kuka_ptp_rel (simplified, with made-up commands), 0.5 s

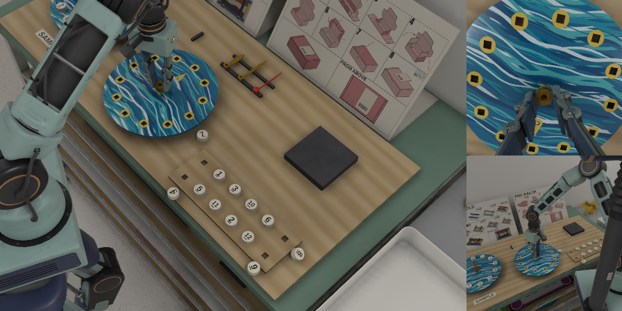R joints -12 43 42 109 -41 44 -151, 361 327 76, 0 0 -100, -75 66 0, 23. Torso joints 427. Base. Camera 187 -651 1192, 20 53 -83, 94 -35 0

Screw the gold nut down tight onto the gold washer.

PTP_REL {A1 -0.65, A2 0.86, A3 -0.76, A4 0.01, A5 -0.83, A6 -0.82, A7 0.70}
GRIP(17.7)
